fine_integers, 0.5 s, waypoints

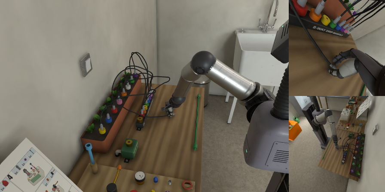R 454 -367 13, -3 -2 -100, 50 -87 0, 20, tips 13 23 105, 20 55 106, 5 56 105, -8 34 56. Base. Camera 327 625 808, 22 -80 -56, -97 -23 -5
45432,-36705,1263,30275,8058,-525,2038,1269,2263,10451,2007,5537,10555,512,5583,10526,-804,3393,5558,0,0,0

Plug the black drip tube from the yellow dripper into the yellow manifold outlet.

45328,-36670,1082,30282,8095,-559,1066,1269,2770,10448,2009,5071,10541,512,5083,10526,-802,3393,5568,5,5,0
